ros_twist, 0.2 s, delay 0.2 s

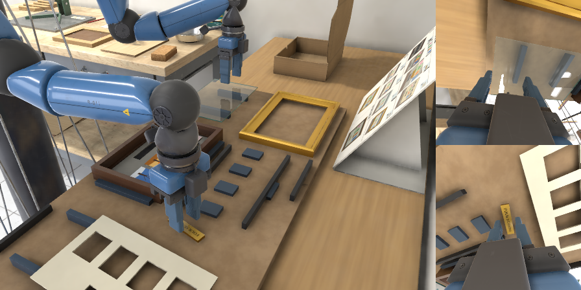R 604 -173 50, 0 -1 -100, -24 -97 1, 31. L 422 390 78, 0 -8 -100, 0 -100 8, 69. Base. Camera 886 -563 515, -40 74 -55, 88 47 -2

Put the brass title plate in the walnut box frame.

right_twist: {linear: {x: -0.004, y: 0.001, z: -0.041}, angular: {x: 0.02, y: 0.01, z: 0.00}}
right_gripper: {position: 0.031}
left_twist: {linear: {x: 0.000, y: 0.000, z: 0.000}, angular: {x: 0.00, y: 0.00, z: 0.00}}
left_gripper: {position: 0.069}
cmd_vel: {linear: {x: 0.000, y: 0.000}, angular: {z: 0.00}}
